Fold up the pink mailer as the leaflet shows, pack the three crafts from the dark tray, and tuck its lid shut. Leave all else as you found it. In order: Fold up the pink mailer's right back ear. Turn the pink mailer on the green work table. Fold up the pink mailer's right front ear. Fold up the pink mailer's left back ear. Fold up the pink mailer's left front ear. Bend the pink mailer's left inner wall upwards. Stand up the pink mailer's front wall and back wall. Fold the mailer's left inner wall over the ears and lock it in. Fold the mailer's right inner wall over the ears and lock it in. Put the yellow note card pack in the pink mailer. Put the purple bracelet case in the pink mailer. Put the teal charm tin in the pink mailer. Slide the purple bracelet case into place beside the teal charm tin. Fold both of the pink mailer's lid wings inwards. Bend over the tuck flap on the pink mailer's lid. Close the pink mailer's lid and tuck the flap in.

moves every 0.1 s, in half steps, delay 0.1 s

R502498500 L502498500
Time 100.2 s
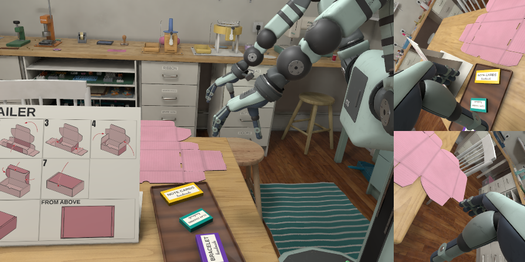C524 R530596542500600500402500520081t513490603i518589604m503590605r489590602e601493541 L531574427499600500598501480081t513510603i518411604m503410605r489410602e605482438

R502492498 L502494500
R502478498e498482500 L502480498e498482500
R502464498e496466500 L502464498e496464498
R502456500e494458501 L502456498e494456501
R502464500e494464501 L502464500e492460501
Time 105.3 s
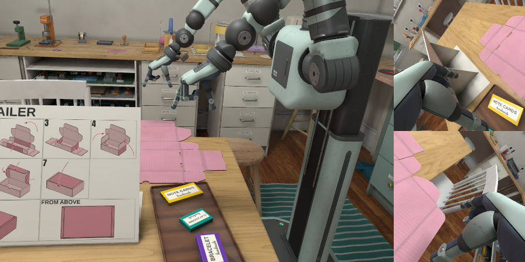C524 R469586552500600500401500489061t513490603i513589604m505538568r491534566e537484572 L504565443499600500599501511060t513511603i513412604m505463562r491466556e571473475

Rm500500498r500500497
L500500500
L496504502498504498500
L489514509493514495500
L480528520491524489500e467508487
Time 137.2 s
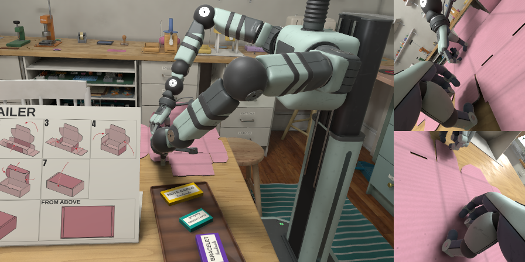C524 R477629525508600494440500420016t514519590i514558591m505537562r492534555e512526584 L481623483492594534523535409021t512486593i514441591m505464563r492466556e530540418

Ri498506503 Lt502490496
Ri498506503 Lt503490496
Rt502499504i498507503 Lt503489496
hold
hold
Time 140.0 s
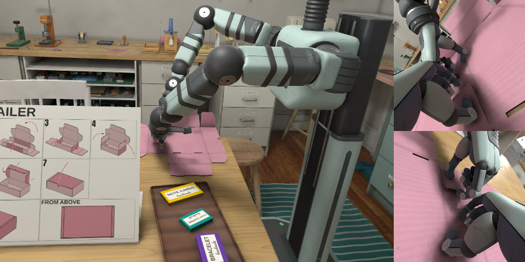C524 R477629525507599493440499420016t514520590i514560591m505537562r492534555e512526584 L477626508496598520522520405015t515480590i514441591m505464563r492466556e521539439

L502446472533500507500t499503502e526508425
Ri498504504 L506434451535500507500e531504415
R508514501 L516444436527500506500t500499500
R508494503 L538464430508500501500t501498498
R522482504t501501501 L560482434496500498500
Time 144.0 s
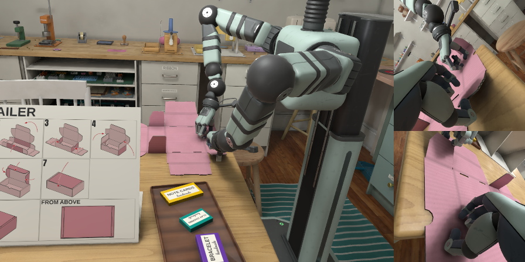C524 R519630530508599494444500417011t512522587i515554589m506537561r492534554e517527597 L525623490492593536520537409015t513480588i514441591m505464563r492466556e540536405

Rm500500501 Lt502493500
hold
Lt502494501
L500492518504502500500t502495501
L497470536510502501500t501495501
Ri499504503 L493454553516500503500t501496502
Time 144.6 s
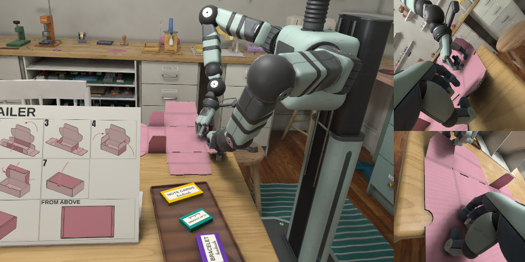C524 R519630530508600494444500417011t512522587i515554589m506537561r492534554e517526597 L525622490492593537520538410013t514478588i514441591m505464563r492466556e540535405

L493458561518500504500
L492478565512500503500
L492502571502500500500t500502504
L494524569490500499500t500505504
L495540559480500496500t500505503e454512568
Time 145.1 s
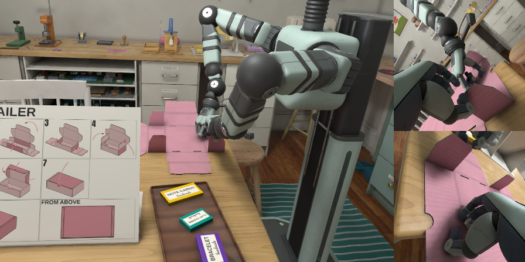C524 R519630530508599494444500417011t512522587i515554589m506537561r492534554e517527597 L522614505491588546518547414009t515474589i514441591m505464563r492466556e534537412

L498550542471500494500t500505502e458502574
L498556526467500493500t500505502e463492578
L499548514469500495500e472488567
L498526504482500498500t499503501
Lt499502500
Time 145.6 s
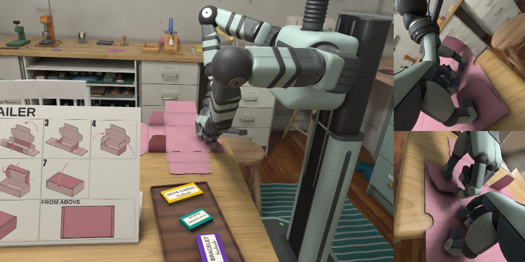C524 R519630530508599494444499417011t512522587i515555589m506537562r492534554e517527597 L521626515495597523520524405015t515480592i514441591m505464563r492466556e523536431

hold
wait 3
Lt499502502
L501496494506500501500
L501470486520500504500
L504446474533500505500
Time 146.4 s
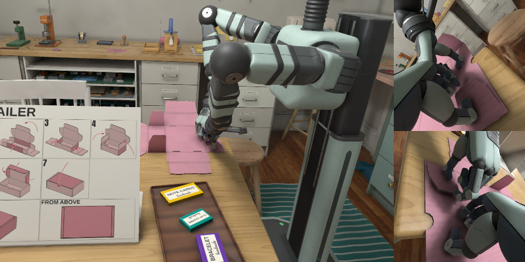C524 R519630530508599494444499417011t512523587i515555589m506537562r492534554e517527597 L521627515495598521520521404016t514481591i514441591m505464563r492466556e523535432

L506434451535500507500
R502508502 L504442431525500506500t500499500
R502488502 L496462412508500501500t500498499
R489476493502498500500 L483486401494500499500
R455480468505492506500m500500501r500500501 L471508400488500497500
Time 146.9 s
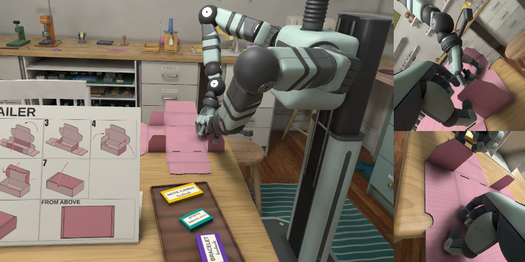C524 R519629531509599494444500417013t513522589i514557591m506537562r492534554e517525597 L521613501491591541519542411016t514481591i514441591m505464563r492466556e536532410

R423490447507488511500t500499501i500501500 L459524401488500497500e535484467
R412498437507488511500 L451536404488500497500e520498480
R425502446505490512500 L446542408486500497500e505504493
R459514471 L444544417486500497500e494514503
R490524495 L454538434488500497500
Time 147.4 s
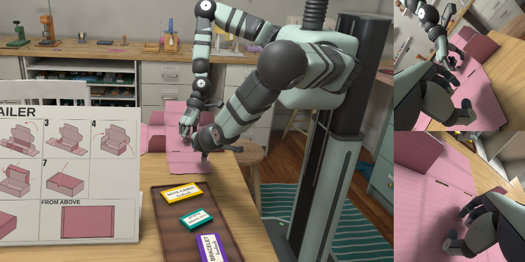C524 R502627518501600500451500413015t514520591i514559592m506537562r492534555e513520581 L511620475494595531520531407015t514480591i514441591m505464563r492466556e544528403

R502526504 L475522464
R504522504 L493506491
R505522506502500500500
Ri500501502
hold
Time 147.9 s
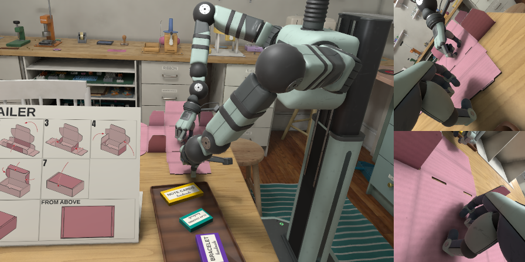C524 R500630517499600499451499413015t514521589i514559590m506537562r492534555e511523579 L505625465495596526520526406015t514480591i514441591m505464563r492466556e543530403

Rt501499502
L498506504496500500500
Rt501498502i499501503 L497522510488500499500
L497528516484500497500
Rt501498503i499502504 L498518520490500497500
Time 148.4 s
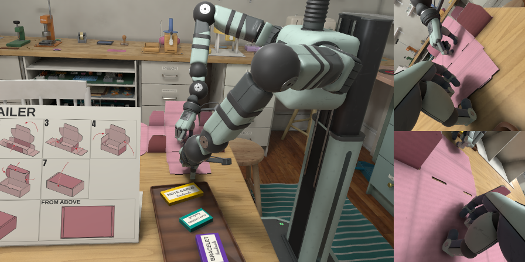C524 R500630517500600499452499413015t514520589i514558590m506537562r492534555e511523579 L504628466495598520521521404015t514480591i514441591m505464563r492466556e541530405

R505520506 L498508522496500498500
L498506522
Ri499503504 L498500522506500499500t501499501
Ri499504504 L500492520522502502500
L500480518533502505500
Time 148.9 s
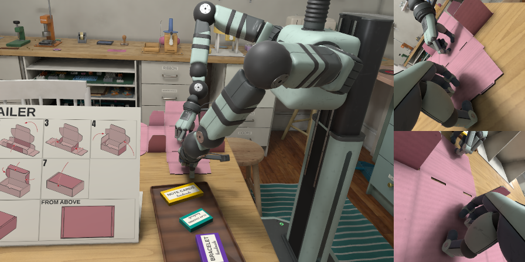C524 R500629517499600500452499413015t514520590i514556591m506537562r492534555e511523579 L504628470496598519521520404018t513483591i514441591m505464563r492466556e538530409

Ri499507504 L499468514529500508500t501495499
Ri498508504 L499464516521500506500t501494498
Rt502499503 L499476516512500503500t501492497
Ri498509504 Lt501491496
Ri498510504 Lt501490496
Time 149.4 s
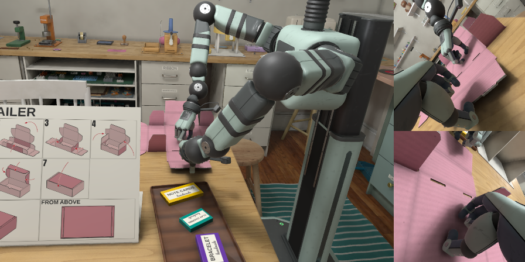C524 R499629517499600500452499413014t513520590i515556591m506537562r492534555e512522579 L503623471492593536520536409020t514485592i514441591m505464563r492466556e542534403

Lt501489496
Rt502497504i498511505 Lt501489496
Lt501489497
Rt503497504i498512505 L499498514
hold
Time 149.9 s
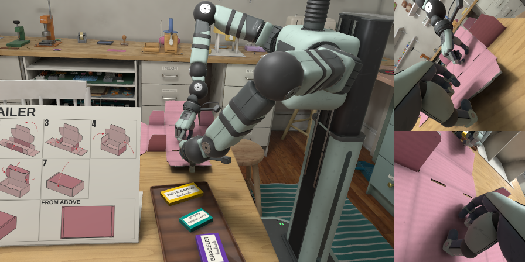C524 R500629517499600500452499412014t513521590i514557591m506537562r492534555e512522579 L503622471492593536520537409017t513482589i514441591m505464563r492466556e542534403

Ri498513504 Lt502491499
Lt502492500
Rt504497503
L500488522508502501500t502493501
Rt505497503 L499470534514502503500
L498464542516502503500
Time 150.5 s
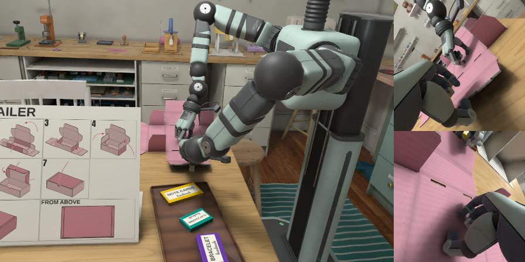C524 R499629517499600500452499412016t513519591i514559591m506537562r492534555e512522579 L503621472492592537520538410015t513480589i514441591m505464563r492466556e543533403

Ri498510505 L498468544514500503500
Ri498509505 L499482532t502494500
Rt505499503 L499496516504500500500t502497501
L503506488494500499500t502500502
L507514461480500496500t501502503
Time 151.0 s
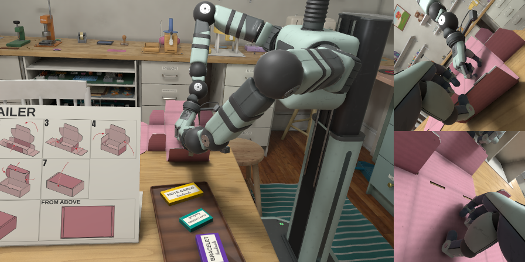C524 R499629517499600499452499412018t514519591i514560592m506537562r492534555e512522579 L502614480490589545519546413008t514473587i514441591m505464563r492466556e542533403

Rt505500502i498509504 L508540451469500495500t501504503
Ri498508504 L504572457467500493500t499505502e481502518
L502566472475500494500t499505500
Ri499507504 L501532488
Lt499502500
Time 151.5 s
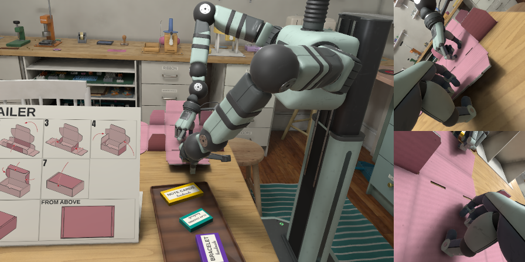C524 R499629517499600499452498412017t515519591i514561592m506537562r492534555e512523579 L504626469495597525521525405013t515478591i514441591m505464563r492466556e540531405

Ri499506504
Rt502500501 L500500500
L497506508500502500500
Rt501500501i499505504 L494512519
L493510531504502502500
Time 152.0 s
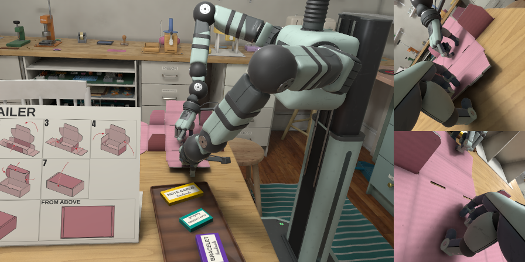C524 R499629517499600498452498412017t516519591i514561592m506537562r492534555e512523579 L504627469495597524520524405015t514480591i514441591m505464563r492466556e540532406

Rt500501501 L493502539510502503500
L497470536520500502500
Ri499505504 L497430532531500505500
Rt499501501i499504504 L497416532529500506500
L497430536520500504500
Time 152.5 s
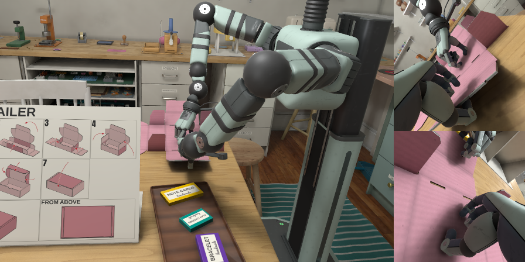C524 R499629517499600498452498413017t516519591i514560592m506537562r492534555e512523579 L502621478493593537519537409015t514480591i514441591m505464563r492466556e539534406

L495444539514500503500t500500499
Rt498502500 L496448541512500503500
Ri499504504 L493450559e489484515
Rt498502500 L491450583498500498500t500498499e473472536
L492456569488500497500e475458540
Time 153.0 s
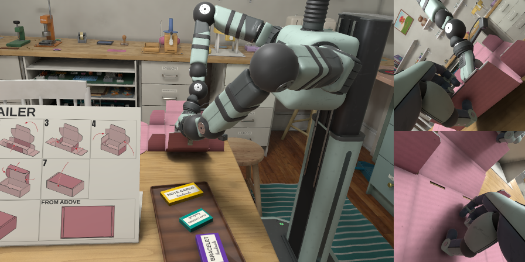C524 R499629516499600498451498413016t514520590i514559591m506537562r492534555e512523579 L501605489490587548517549415018t513483591i514441591m505464563r491465556e540530406

L496466526482500496500e494450525
L501464492478500496500t501497499
Ri499504505 L504460480478500496500
L524474498484500495500
Rt499500500 L546496526t500501500
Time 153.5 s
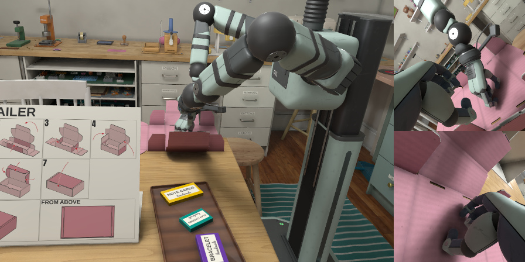C524 R499629516499600498451498413015t514521590i514559591m506537562r492534555e512523579 L500595495493594534519535408014t514479590i514441591m505464563r492466556e540516412

Rt499499500 L562510543
L566514546
L549510534
Rt500499501 L521504516
hold
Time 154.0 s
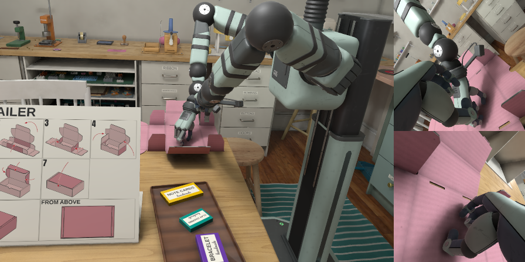C524 R499629516499600498451497413015t513521590i514559591m506537562r492534555e512523579 L514596504494595531519531407015t514480590i514441591m505464563r492466556e538513416

hold
hold
Rt500498501 Lt500501502i500498503m500500501
Lt500507509i500491510m499499512r500502506
Ri499505505 Lt500517514i501479513m498485532r499496527
Rt501498501 Lt501525511i502475509m498458539r498470544
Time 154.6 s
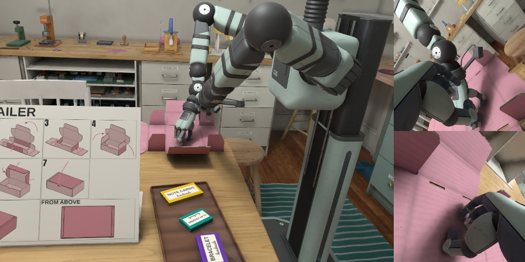C524 R499629516499600498451497413015t513520590i514559591m506537562r492534555e512523579 L514596504494595531519531407022t514484596i514435599m505464571r492468560e538513416

Ri499506505 Lt500523504i504484503m499451527r497446537
Lt498514500i503494500m500462510r497454519
Li502497499r501471502
Lm500493500r501488498
Lm500498500
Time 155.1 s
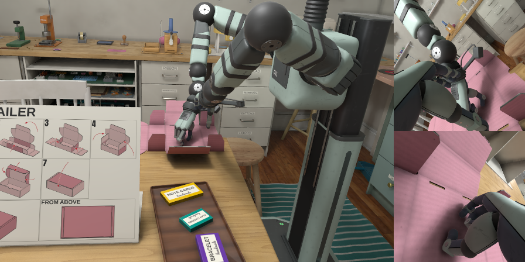C524 R499629516499600498451498413015t514520590i514559591m506537562r492534555e512523579 L514596504494595531519531407081t513510603i517413605m503412606r489414603e538513416

Rt501498501
hold
Ri498507505 L514510499498504504500t500492501i500503500m500503499r500504500
L540526497495508510500t500491501i500505500m500505499r500506500
L560540493493510515500t500492501i500504500m500505500r500506500
L567546490493510515500t500494500i500500499m500506500r500506500
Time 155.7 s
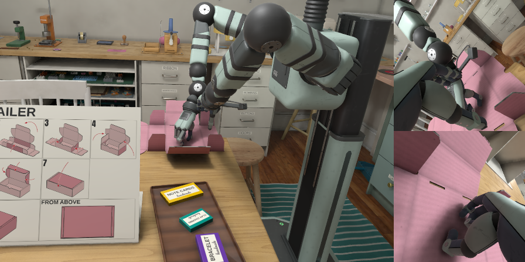C524 R499629516499600498452498413015t514520590i514559591m506537562r492534555e512523579 L518599504492595530515531406076t513504604i517418606m503414605r489414602e537514416

L554546493494508519500t499495500i500498498m500506500r500506500
L524546502494504525500t499495500i500497498m500505500r500506500
L503548506496502528500t500494500i500492498m500506500r500506500
L497550506497500530500t500494500m500505500r500506500
L496538504498500524500t500495500m500505500r500506500e492566495
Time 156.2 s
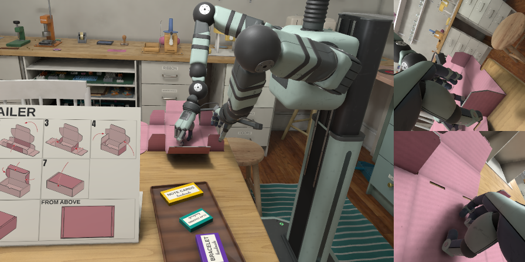C524 R499629516499600498451497413016t514520590i514559591m506537562r492534555e512523579 L527611503475593525504527404062t512495604i517420607m504422605r489423602e533526415

Ri498507506 L500518502499500514500t500496500m500505500r500505500e499540494
Rt501498500 L500504500t500496500m500505500r500505500e502514496
Lt500496500m500505500r500505500
Lt500496500m500505500r500505500
Rt500500501 Lt500497500m500505500r500505500
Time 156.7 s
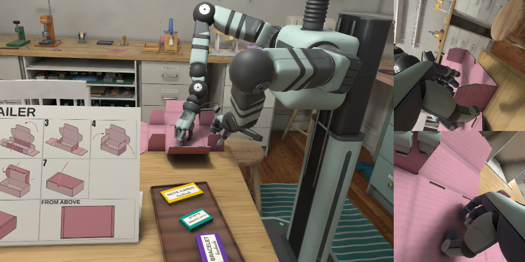C524 R499629516499600498451497413017t515519590i514559591m506537562r492534555e512523579 L527616504464590524501526404054t512489604i517413605m504430605r490432602e532535414

Lt500497500m500505500r500505500
Rt500501500 Lt500497500m500505500r500505500
Rt499501500 Lt500497500m500505500r500505500
Lt500497500m500504500r500505500
Lt500497500m500504500r500505500
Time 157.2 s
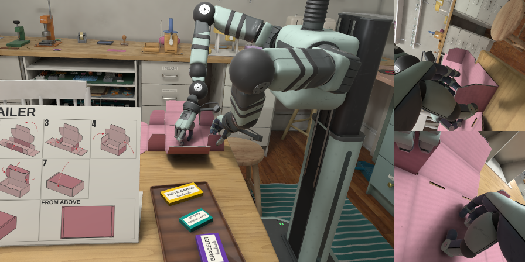C524 R499629516499600498451497413016t515519590i514559592m506537562r492534555e512523579 L527616504464590524501526404046t513484604i517413605m504438605r490439602e532535414

Ri499507505 Lt500497500m500504500r500505500
Lt500497500m500504500r500505500
Rt500501501 Lt500497500m500504500r500505500
Lt500497500m500504500r500505500
Rt500500501 Lt500497500m500504500r500505500
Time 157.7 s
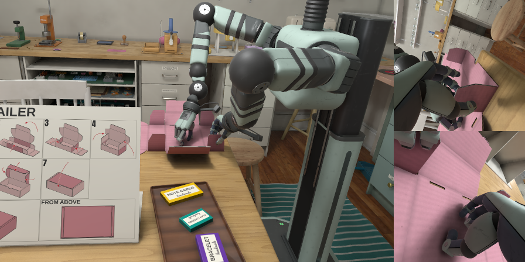C524 R499629516499600498451497413016t514520590i514559592m506537562r492534555e512523579 L527616504464590524501526404039t513480605i517413605m504444605r490447602e532535414

Lt500496500m500504500r500505500
Lt500496500m500504500r500505500
Lm500505500r500505500
Ri499506505 Lt500497500m500505500r500505500
Lt500496500m500505500r500503500
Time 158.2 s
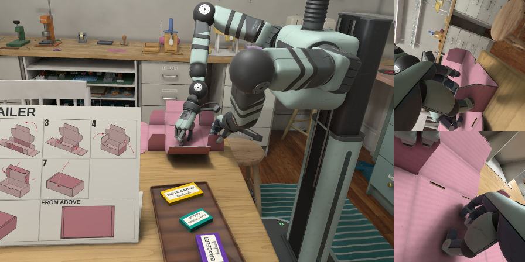C524 R499629517499600498451497413016t514520590i514560592m506537562r492534555e512523579 L527616504464590524501526404031t513475605i517413605m504450605r489455602e532535414

Lt500496500m500505500
Lt500496500m500505500
Rt500499501 Lt500499500m499500500r500494501
Lt500495498i500503501m500500499r500482500
Lt501490496i500506502m500501498
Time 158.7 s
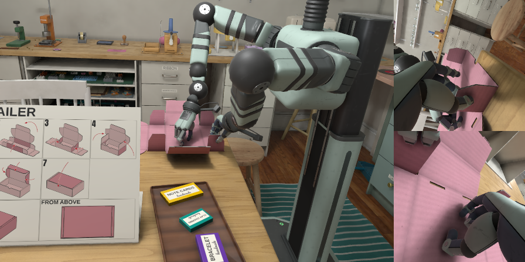C524 R499629516499600498451497413016t514520590i514560592m506537562r492534555e512523579 L527616504464590524501526404024t513471605i517413605m504457605r489456603e532535414

Lt501487495i500508502m500503498
Lt501490496
Lt501493498m501505498
Lm501506497r500501500
Li500501500
Lm500507497
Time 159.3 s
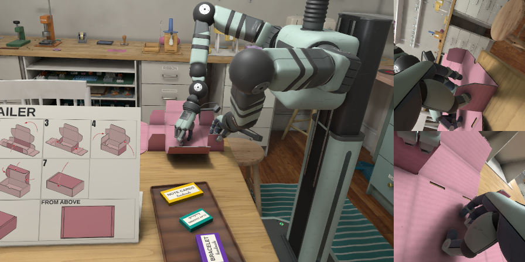C524 R499629516499600498451497413016t514520590i514559592m506537562r492534555e512523579 L527616504464590524501526404015t513466603i517422607m504455605r489440602e532535414

Ri499506504 L502498500
hold
Rt500499501 Lt501492497i500501500r500501500
hold
Ri499505505 Lm501507496
Li501499499r499503501
Li501507500r499504500
Li502507501r499505499
Rt500499502 Li502507500r500505499
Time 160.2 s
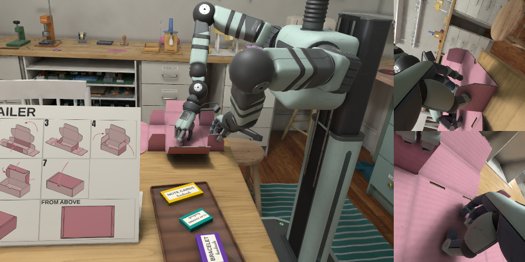C524 R499629516499600498451498413016t514520590i514559591m506537562r492534555e512523579 L527616504464590524501526404014t513466603i518425607m504455605r489444603e532535414

Li501507500r501505499
Li500507500r501504499
Li500507499r501504499
Li500507499r500504499
hold
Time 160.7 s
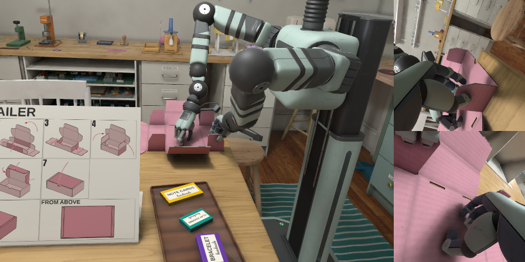C524 R499629516499600498451498413016t514520591i514559592m506537562r492534555e512523579 L527616504464590524501526404008t513466603i519437607m504455605r489451601e532535414

Rt500498501
Ri499505504
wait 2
Li499503500r501504499
Li499506499
Li499506499
Li499506499r501504499
